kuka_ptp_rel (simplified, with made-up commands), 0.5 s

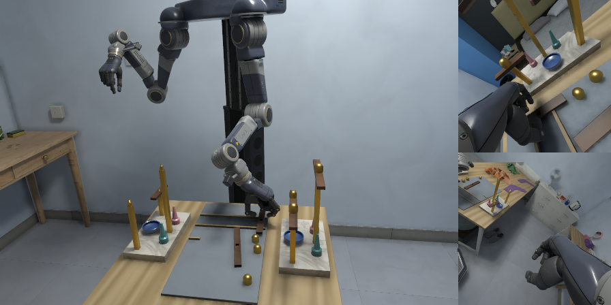R joints 83 36 -39 124 69 -115 -25, 332 -329 400, -1 0 -100, 86 50 -1, 15, tips 15 26 124, 15 68 125, 6 43 74, -10 41 66, -21 39 59. L joints 81 6 -66 72 -30 -86 112, 301 420 32, 0 0 -100, 53 -85 0, 19, tips 17 -23 107, 17 -71 107, 6 -43 74, -10 -40 66, -22 -39 59. Torso joints 740. Base. Camera 1044 996 605, -68 -65 -34, -67 74 -5

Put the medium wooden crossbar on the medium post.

R: GRIP(15.0)
L: PTP_REL {A1 -2.36, A2 1.52, A3 0.06, A4 -4.46, A5 1.71, A6 2.33, A7 3.24}
L: GRIP(18.7)
